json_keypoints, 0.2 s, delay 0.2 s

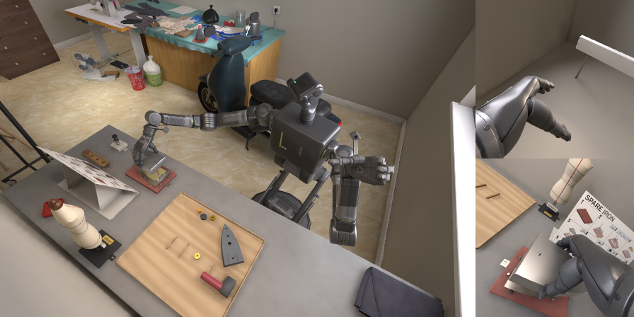R 593 -539 154, 6 9 -99, 98 20 8, 96, tips 15 -11 123, 21 105 124, 4 102 126, -13 100 122, -28 98 106. L 412 308 663, 84 -32 44, 0 -81 -59, 96, tips 15 12 123, 21 -106 124, 4 -106 125, -13 -107 122, -28 -104 102. Base. Camera 896 348 1088, -51 -44 -74, -68 73 3
{"right": {"points": [585.7, -550.8, 273.1, 536.0, -551.2, 149.5, 649.2, -527.6, 158.2], "thumb": [15.1, -11.1, 122.9], "index": [20.8, 104.7, 124.4], "middle": [3.6, 102.0, 126.1], "ring": [-12.7, 99.8, 122.3], "little": [-28.1, 98.0, 105.6]}, "left": {"points": [311.2, 347.1, 610.3, 411.7, 261.5, 629.2, 411.9, 355.5, 697.3], "thumb": [15.0, 12.0, 123.1], "index": [21.1, -105.7, 124.2], "middle": [4.0, -106.2, 125.3], "ring": [-12.6, -106.9, 121.5], "little": [-28.1, -104.4, 102.2]}, "base": [0.0, 0.0, 0.000]}

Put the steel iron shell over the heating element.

{"right": {"points": [586.6, -550.8, 247.1, 542.5, -550.3, 123.9, 644.4, -529.0, 131.8], "thumb": [12.1, 7.4, 124.9], "index": [20.5, 92.0, 127.4], "middle": [4.3, 86.8, 126.2], "ring": [-12.2, 93.0, 123.2]}, "left": {"points": [311.2, 347.2, 610.3, 411.6, 261.7, 629.3, 411.9, 355.7, 697.2]}, "base": [0.0, 0.0, -0.001]}
